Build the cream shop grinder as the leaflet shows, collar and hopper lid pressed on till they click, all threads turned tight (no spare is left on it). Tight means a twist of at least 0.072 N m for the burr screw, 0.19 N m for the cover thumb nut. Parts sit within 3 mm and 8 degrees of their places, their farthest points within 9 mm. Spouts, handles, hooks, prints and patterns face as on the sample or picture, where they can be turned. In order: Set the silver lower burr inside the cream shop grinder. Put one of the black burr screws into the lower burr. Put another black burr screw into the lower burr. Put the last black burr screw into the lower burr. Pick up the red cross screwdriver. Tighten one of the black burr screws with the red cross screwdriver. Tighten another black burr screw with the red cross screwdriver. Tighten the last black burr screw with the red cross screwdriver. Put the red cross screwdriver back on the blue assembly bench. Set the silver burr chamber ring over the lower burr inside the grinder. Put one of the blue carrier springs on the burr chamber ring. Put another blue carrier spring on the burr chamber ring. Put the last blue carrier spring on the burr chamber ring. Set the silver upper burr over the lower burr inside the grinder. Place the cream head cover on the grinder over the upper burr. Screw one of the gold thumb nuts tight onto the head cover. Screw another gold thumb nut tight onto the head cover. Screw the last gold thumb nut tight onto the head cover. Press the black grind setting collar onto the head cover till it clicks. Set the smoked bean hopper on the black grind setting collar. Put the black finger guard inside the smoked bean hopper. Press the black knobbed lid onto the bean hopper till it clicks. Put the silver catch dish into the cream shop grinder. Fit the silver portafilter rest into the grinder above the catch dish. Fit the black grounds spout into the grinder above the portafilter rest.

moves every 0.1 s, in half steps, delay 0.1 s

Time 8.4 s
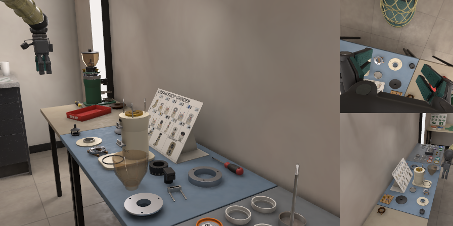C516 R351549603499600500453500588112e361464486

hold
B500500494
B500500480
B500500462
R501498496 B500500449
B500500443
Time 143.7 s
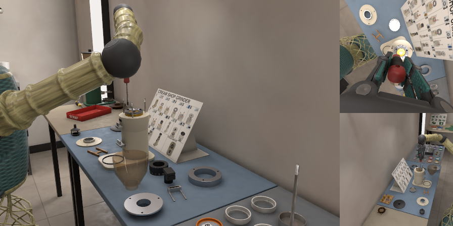C516 R449544587500600498599500484030e462522474

R500512500
R500518500e507514498
R500522500
R499520501500506500500
R499514501500514500500
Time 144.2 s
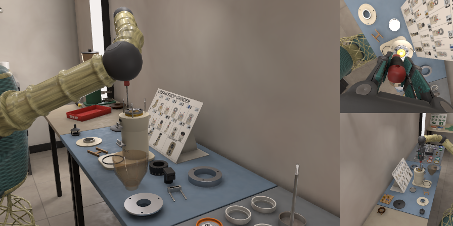C516 R449548587500600498599500483030e463524473

R500506500500528500500
R500506500500542500500e496492496
R500504500500560500500
R500504500500578500500
R500504500499592499500e485472492
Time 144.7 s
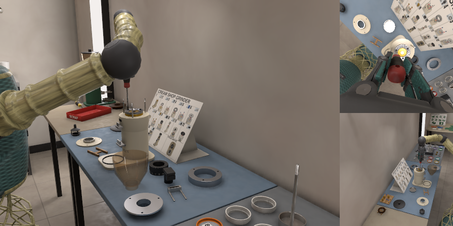C516 R449549587500600499588500452030e462521472

R499504501497600500500
R500504500499604501500e481468491
R500504500500604500500
R500504500500604500500e478464491
R500504500499608501500
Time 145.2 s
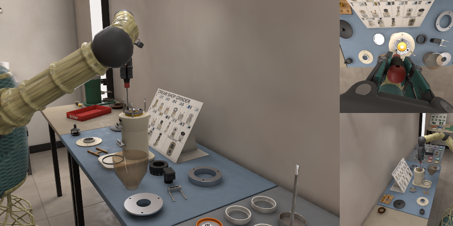C516 R449549587499600499513499401030e456512469

R499504501499610501500e476462494
R499504501497610500500
R499504501499608501500e471460496
R499504499499608501500
R499504499499608501500e469458499
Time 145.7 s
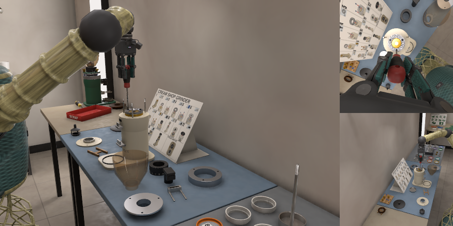C516 R449549587498600500427499432030e449501467

R497504500499610501500
R499504501499608501500e465456503
R499504501499610501500
R499504501499608501500e459454509
R499504501499610501500
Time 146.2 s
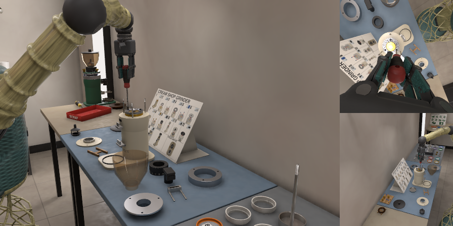C516 R449550587500600501407499538030e439488466

R499504501499608501500e451450512
R497504503500610500500
R497504503500608500500e446450518
R499504501500608500500
R500504503500608500500e436450526
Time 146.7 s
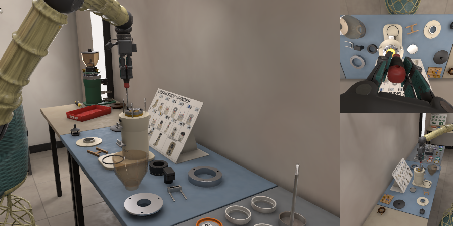C516 R448550587500600500487500599030e425474470

R500504503500610500500
R500504500500610500500e427448539
R500504500499610499500e426450543
R500504500499608499500
R500504500499608499500e416458559
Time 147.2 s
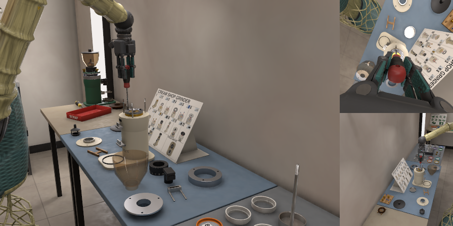C516 R448550587500600500579500561030e406461479

R499504501496606499500
R500504500496600499500e421468566
R500504500497580500500
R499504499497552500500
R499504499497528500500
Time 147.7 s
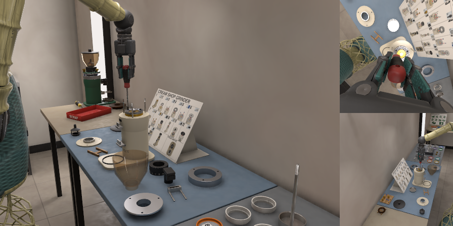C516 R449550587499600500596501473030e386452493

hold
hold
hold
R500500500
R500496500497498500500
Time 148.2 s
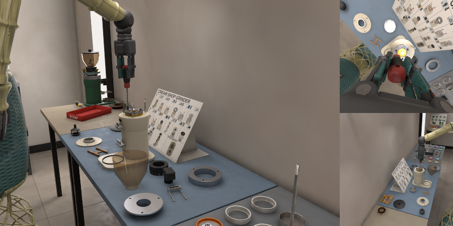C516 R449550587499600500592500461030e382451496

R499490499497488500500
R499486499499472499500e520506478
R499488501500446500500e545514460
R500494500501418501500e564522447
R500498500501402501500e576530440
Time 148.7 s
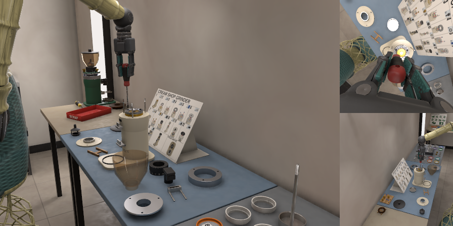C516 R448547587500600498599500483030e387452492

R499498501500392500500
R499496501500390500500e584544446
R499498501499392501500
R501498499499390501500e580550457
R500498500501390501500
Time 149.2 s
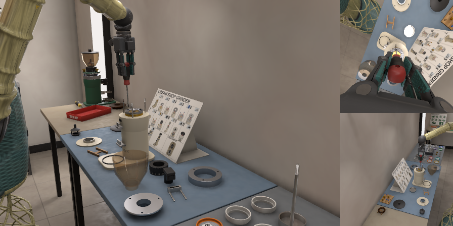C516 R449547587501600499567500575030e408462477

R500498500501392501500e571554467
R497498500499390501500
R499498501499388501500e564554480
R499498501500392500500
R500500500500392500500e556554486
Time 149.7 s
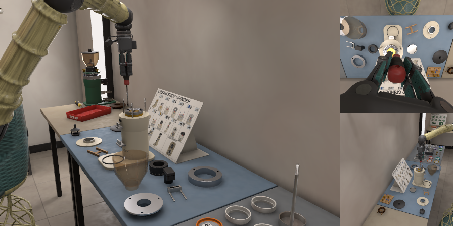C516 R448546587500600500477500597030e427477469

R497498500500390500500
R499498501499388501500e551554495
R499498501499392501500
R501500501501390501500e541548499
R499498501501390501500e540548501
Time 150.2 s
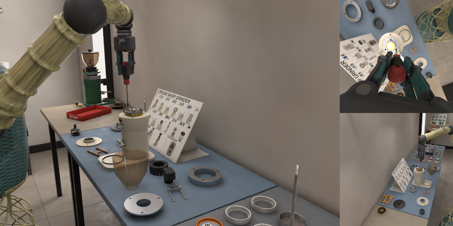C516 R449546587499600500402499517030e441491467

R500498500500394500500
R499498501500394500500e531542507
R499498501500394500500
R501500501500396500500e529540510
R499498501500394500500
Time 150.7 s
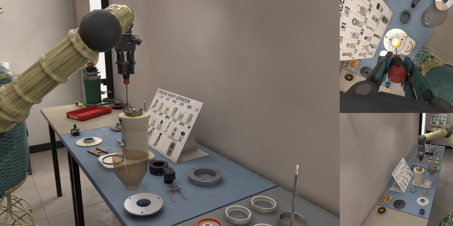C516 R449545587498600500435499424030e450503468

R499498501500396500500e526538513
R497498500500396500500
R500500500500394500500e523538513
R499498501500394500500e523540516
R499498501500394500500
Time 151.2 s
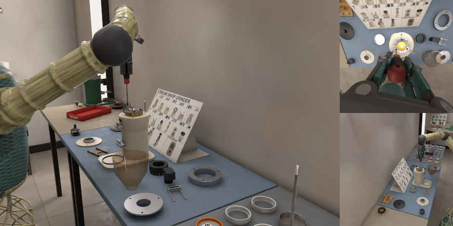C516 R449545587499600499520499402030e457513470

R499498501499396499500e519534515
R499496501499398499500
R500498500499412501500
R500498500499438501500e497494497
R499500501500464500500
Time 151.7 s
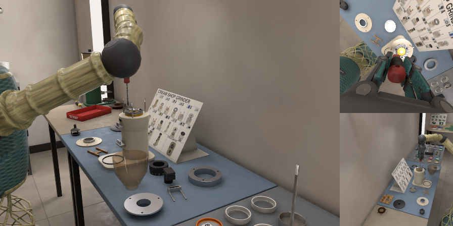C516 R449544587500600498595500469030e462522474

hold
hold
R500500500500500500500
R499498499
hold
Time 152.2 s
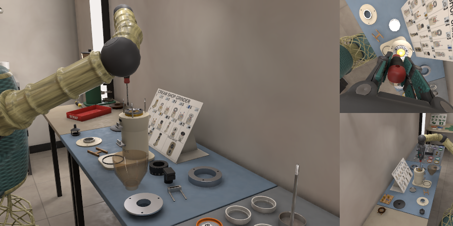C516 R449544587500600498599500485030e461521473

hold
R500506500
R500512500
R499518501
R499520501500502500500
